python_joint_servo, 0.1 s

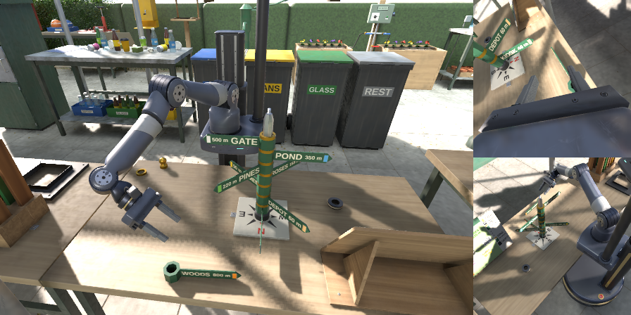R joints 21 77 38 51 85 68, 684 -57 165, 11 79 -61, 98 -19 -7, 61. Torso joints 439. Base. Camera 1167 200 729, -84 -11 -54, -13 99 0
arm.servo_j([0.371, 1.339, 0.656, 0.891, 1.486, 1.181])
arm.gripper.move(0.061)
torso.move(0.439)
base.move(0.000, 0.000, 0.000)

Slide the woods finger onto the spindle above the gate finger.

arm.servo_j([0.378, 1.447, 0.568, 0.902, 1.381, 1.182])
